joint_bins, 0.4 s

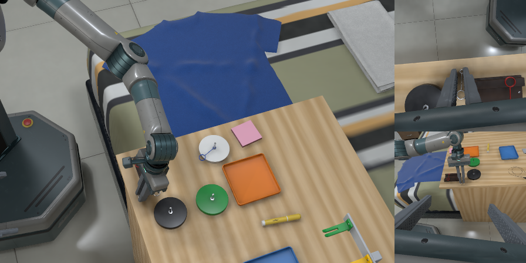R joints 34 54 5 123 -79 93 4, 518 -306 319, 35 68 -65, 75 -62 -25, 128. L joints 62 7 -56 61 -115 97 -80, 688 -2 17, -14 -21 -97, -83 56 0, 13. Torso joints 703. Camera 1118 -542 1539, -23 46 -86, 85 53 6

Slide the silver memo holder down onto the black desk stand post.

128 128 128 128 128 128 128 255 129 128 128 126 128 128 127 27 128
